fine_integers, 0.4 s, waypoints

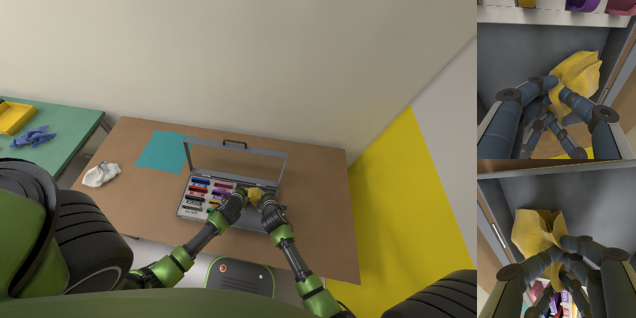R 428 -31 917, 26 22 -94, -96 -1 -26, 0, tips 0 0 143, 12 12 144, -12 6 149. L 429 41 917, 26 -22 -94, 96 -2 27, 0, tips 0 6 145, 12 -6 147, -12 -6 148. Base. Camera 99 13 1825, 52 10 -85, 19 -98 0
42834,-3121,91680,-20178,19420,-502,0,0,-49,14277,1152,1205,14363,-1152,626,14913,42866,4086,91680,20263,19283,458,0,0,590,14539,1152,-642,14700,-1151,-606,14790,0,0,0

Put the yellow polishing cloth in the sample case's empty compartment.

40620,-3219,89369,-20187,19445,-501,0,0,2214,12806,1151,-35,13794,-1151,-2277,13217,40553,4093,89491,20255,19284,432,0,0,-2417,12567,1151,1746,13347,-1151,2014,13289,-2,16,0
